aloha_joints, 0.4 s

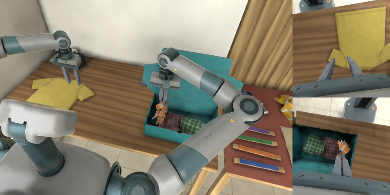R joints 109 45 -90 110 -73 98 -114, 544 -230 146, 0 0 -100, 0 100 0, 3. L joints 120 45 -114 100 110 -84 49, 605 287 113, 0 0 -100, 1 100 0, 51. Torso joints 530. Base. Camera -125 -287 840, 70 15 -70, 24 -97 3
[2.089, 0.788, -1.991, 1.740, 1.916, -1.474, 0.852, 0.40, 1.897, 0.791, -1.562, 1.921, -1.270, 1.714, -1.989, 0.03, 0.530, 0.000, 0.000, 0.000]

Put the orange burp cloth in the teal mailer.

[2.089, 0.788, -1.991, 1.740, 1.916, -1.474, 0.852, 0.40, 1.839, 0.852, -1.545, 1.949, -1.292, 1.633, -2.021, 0.04, 0.530, 0.000, 0.000, 0.000]
